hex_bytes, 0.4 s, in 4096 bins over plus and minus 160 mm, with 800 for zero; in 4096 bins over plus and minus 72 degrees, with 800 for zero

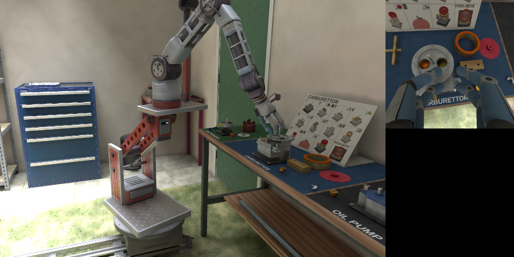R 375 321 1248, 51 86 5, 27 -10 -96, 27, tips 18 -22 147, 18 20 147, -18 20 147, -18 -20 147. Base. Camera 473, 0 25 97, 100 -1 0

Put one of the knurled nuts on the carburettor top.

7479097996E0719822CE18007FF8028007FD8028007FD80280080D803800800800
